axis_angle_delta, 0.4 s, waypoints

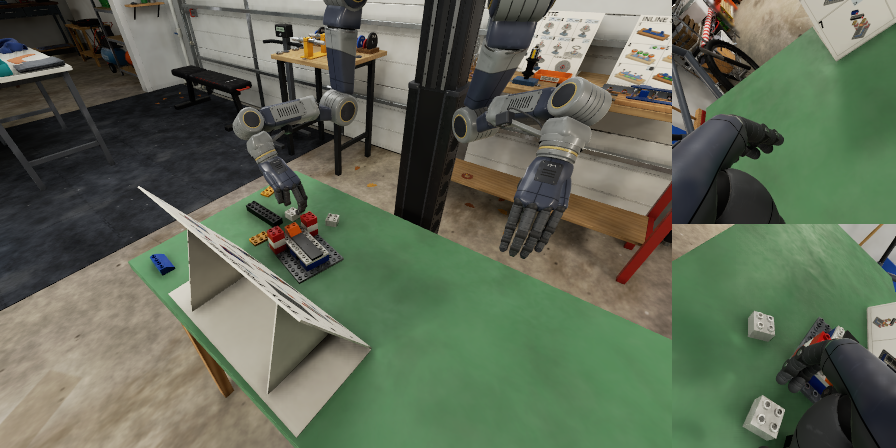R 391 -157 44, 0 0 -100, 4 100 0, 59, tips 15 9 124, 23 84 125, 6 83 125, -10 40 66, -21 39 60. L 288 371 165, 0 0 -100, -99 -11 0, 96, tips 15 12 123, 21 -106 124, 4 -106 125, -13 -107 122, -28 -104 102. Base. Camera 855 416 563, -58 -51 -63, -65 76 -2

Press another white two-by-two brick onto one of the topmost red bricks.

right position: 0.0 0.2 -1.8; rotation: -0.02 0.11 0.99 0.5; gripper: 3.3; thumb: 0.0 1.4 0.0; index: 0.0 -1.4 0.0; middle: 0.0 -1.3 0.0; ring: 0.0 0.0 0.0; little: 0.0 0.0 0.0
left position: 0.0 0.0 0.0
base: 0.0 0.0 0.0
